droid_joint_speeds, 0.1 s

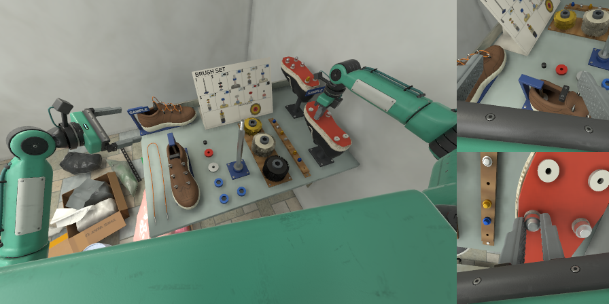R joints 57 61 -63 79 75 -85 166, 619 -514 196, 1 0 -100, 48 -88 0, 17. L joints 10 35 2 124 74 -70 137, 550 230 353, 55 -71 -44, -83 -47 -29, 110. Torso joints 786. Base. Camera 126 -14 764, 54 -10 -83, -18 -98 0

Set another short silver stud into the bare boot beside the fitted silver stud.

[0.01, -0.01, -0.01, -0.02, 0.00, 0.00, -0.01, 0.75, 0.01, 0.00, -0.01, -0.01, 0.00, 0.00, 0.00, 0.00, 0.000, 0.000, 0.000, 0.00]
